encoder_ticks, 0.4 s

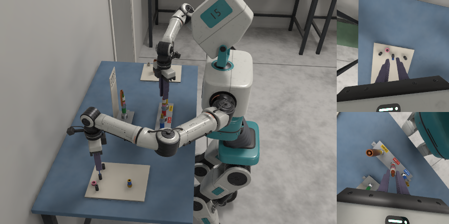R joints 130 12 -103 105 -53 78 40, 338 5 1013, 0 0 -100, -69 72 0, 21. L joints 100 56 -93 68 -87 97 -144, 532 447 938, 0 0 -100, 41 -91 0, 24. Torso joints 304. Base. Camera 78 1370 2008, 13 -77 -62, -98 -18 1
3523,2186,871,3237,1446,2939,2505,21,3182,2688,993,2823,1057,3150,410,24,304,0,0,2048

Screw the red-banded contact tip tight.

3440,2202,957,3238,1376,3009,2006,21,3183,2688,993,2822,1057,3151,410,24,304,0,0,2048
